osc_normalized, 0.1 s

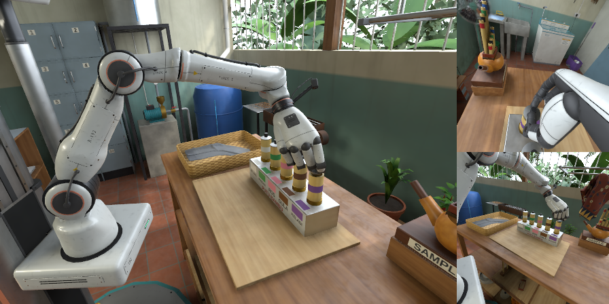R 747 54 211, 36 0 -93, -1 -100 0, 2, tips 25 48 154, 26 80 157, 9 64 89, -14 60 79, -31 59 72. Base. Camera 518 -566 568, -3 91 -42, 100 0 -7

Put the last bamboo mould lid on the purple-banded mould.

[-0.001, 0.002, -0.018, 0.000, 0.000, 0.000, 1.00, 0.000, 0.000, 0.000, 0.000, 0.000, 0.000, 0.000, 0.000, 0.000, 0.000, 0.000, 0.000, 0.000, 0.000, 0.000, 0.000, 0.000, 0.000]
